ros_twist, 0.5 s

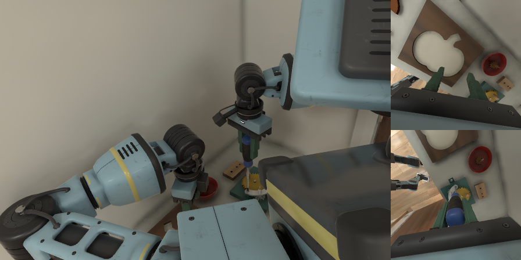R 488 93 191, 1 0 -100, 87 49 1, 29. L 403 268 117, 9 0 -100, 90 -42 9, 54. Base. Camera -118 282 695, 83 -7 -56, -15 -98 -9

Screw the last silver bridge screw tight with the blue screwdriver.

right_twist: {linear: {x: -0.003, y: 0.001, z: 0.000}, angular: {x: 0.02, y: 0.01, z: -2.20}}
right_gripper: {position: 0.000}
left_twist: {linear: {x: 0.000, y: 0.000, z: 0.000}, angular: {x: 0.00, y: 0.00, z: 0.00}}
left_gripper: {position: 0.054}
cmd_vel: {linear: {x: 0.000, y: 0.000}, angular: {z: 0.000}}
